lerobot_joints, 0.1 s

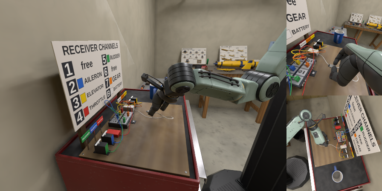R joints 4 30 77 -46 -106 121, 668 -205 47, 34 -28 -90, -64 -77 0, 0, tips 22 42 129, 24 68 130, 8 52 81, -13 50 72. Torso joints 769. Camera 888 269 345, -33 -86 -38, -93 37 -2
{"j1.pos": 3.5, "j2.pos": 30.4, "j3.pos": 76.8, "j4.pos": -46.0, "j5.pos": -106.3, "j6.pos": 121.2, "grip.pos": 0, "thumb_x.pos": 22.1, "thumb_y.pos": 42.2, "thumb_z.pos": 128.7, "index_x.pos": 24.5, "index_y.pos": 68.1, "index_z.pos": 130.4, "middle_x.pos": 8.1, "middle_y.pos": 52.4, "middle_z.pos": 81.0, "ring_x.pos": -13.3, "ring_y.pos": 49.6, "ring_z.pos": 71.8, "t1.pos": 769.0}

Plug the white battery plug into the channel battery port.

{"j1.pos": 4.9, "j2.pos": 28.8, "j3.pos": 81.4, "j4.pos": -43.6, "j5.pos": -104.1, "j6.pos": 110.7, "grip.pos": 0, "thumb_x.pos": 22.2, "thumb_y.pos": 44.1, "thumb_z.pos": 128.0, "index_x.pos": 24.7, "index_y.pos": 66.3, "index_z.pos": 129.4, "middle_x.pos": 8.1, "middle_y.pos": 52.5, "middle_z.pos": 81.2, "ring_x.pos": -13.3, "ring_y.pos": 50.5, "ring_z.pos": 71.5, "t1.pos": 769.0}
